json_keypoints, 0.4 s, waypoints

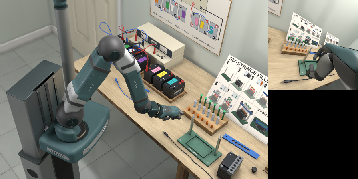R 384 371 950, 7 32 -95, 84 49 23, 11, tips 18 28 106, 18 66 107, 7 43 74. Base. Camera 733 -750 2226, -33 65 -68, 89 46 2
{"arm": {"points": [375.8, 332.8, 1064.0, 371.2, 363.0, 946.9, 397.3, 378.4, 954.0], "thumb": [17.7, 28.3, 105.9], "index": [17.6, 65.7, 107.4], "middle": [6.6, 43.2, 73.9]}, "base": [0.0, 0.0, 0.000]}

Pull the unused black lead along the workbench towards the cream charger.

{"arm": {"points": [375.0, 326.4, 1065.8, 370.4, 357.2, 948.9, 396.9, 372.7, 956.2], "index": [17.2, 65.9, 107.1], "middle": [6.6, 43.3, 74.0]}, "base": [57.3, 5.3, 0.185]}
